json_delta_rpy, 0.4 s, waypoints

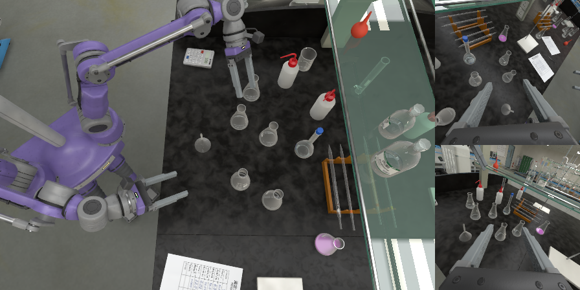R 426 220 357, 28 87 -40, 96 -22 19, 63. L 359 578 405, 61 -26 -74, 9 -91 40, 69. Camera 640 179 1158, -26 25 -93, 70 72 0

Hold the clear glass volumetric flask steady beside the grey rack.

{"right": {"position": {"x": 27.8, "y": 84.5, "z": -30.1}, "rotation": {"roll": 3.7, "pitch": 3.1, "yaw": -1.3}, "grip": 0.72}, "left": {"position": {"x": 44.5, "y": 62.2, "z": -59.8}, "rotation": {"roll": 10.5, "pitch": -7.8, "yaw": 3.9}, "grip": 0.76}}
